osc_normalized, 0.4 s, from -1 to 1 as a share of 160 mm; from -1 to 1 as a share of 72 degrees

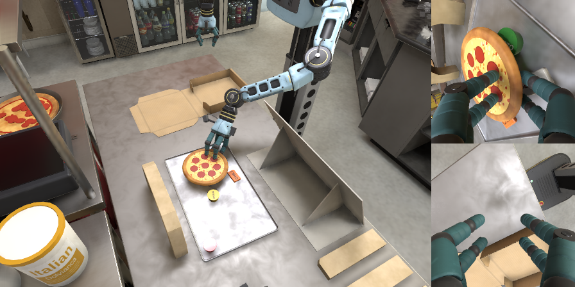R 382 -216 162, 0 0 -100, -87 50 0, 46, tips 19 -31 131, 19 31 131, -19 31 131, -19 -31 131. L 644 383 47, 59 38 -71, -59 -39 -71, 24, tips 19 27 131, 19 -13 132, -19 -14 131, -19 28 131. Base. Camera 927 972 811, -30 -61 -73, -90 44 0

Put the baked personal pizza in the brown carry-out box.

[0.000, 0.000, 0.000, 0.000, 0.000, 0.000, 0.18, 0.000, 0.000, 0.000, 0.000, 0.000, 0.000, 0.000, 0.000, 0.000, 0.000, 0.000, 0.000, -0.007, -0.009, 0.021, 0.050, -0.073, 0.000, 0.98, 0.000, -0.033, -0.007, 0.000, 0.058, -0.025, 0.000, 0.054, -0.022, 0.000, -0.055, -0.012, 0.000, 0.000, 0.000]
